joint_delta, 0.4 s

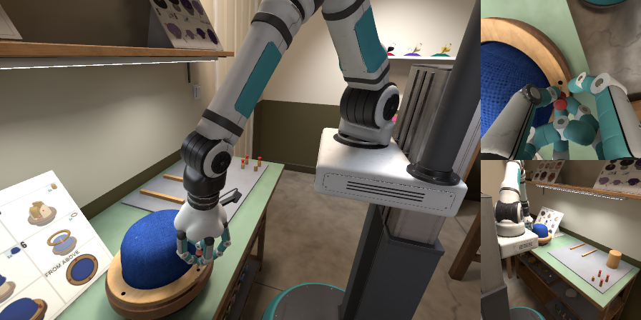R joints -54 34 112 -14 31 -37, 382 391 942, 14 -2 -99, -21 98 -5, 8, tips 0 -14 148, 28 -9 146, 8 8 147, -6 8 146, 20 7 93. Torso joints 767. Base. Camera 167 740 1349, 30 -86 -40, -94 -34 2

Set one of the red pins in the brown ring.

R500506501497490506492t500512493i500500500m492491493r507492494l500500500 B500500500
